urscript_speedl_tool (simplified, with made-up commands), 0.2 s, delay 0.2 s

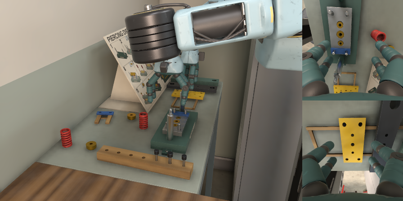R 146 390 1064, 0 100 -1, 30 0 95, 69, tips 19 -43 132, 19 43 131, -19 42 131, -19 -43 131. L 49 350 816, -2 100 -8, -97 0 25, 85, tips 19 51 131, 19 -50 131, -19 -50 131, -19 50 131. Base. Camera 1273, 0 40 92, 100 1 0

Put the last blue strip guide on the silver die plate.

right: speedl(in_tool([0.000, 0.000, 0.000, 0.00, 0.00, 0.00]), a=5)
right: rq_move(96)
right: set_thumb([0.000, 0.000, 0.000])
right: set_index([0.000, 0.000, 0.000])
right: set_middle([0.000, 0.000, 0.000])
right: set_ring([0.000, 0.000, 0.000])
left: speedl(in_tool([-0.062, 0.257, 0.049, -0.01, -0.55, -0.23]), a=5)
left: rq_move(60)
left: set_thumb([0.000, 0.000, 0.000])
left: set_index([0.000, 0.000, 0.000])
left: set_middle([0.000, 0.000, 0.000])
left: set_ring([0.000, 0.000, 0.000])
set_base([0.000, 0.000, 0.00])
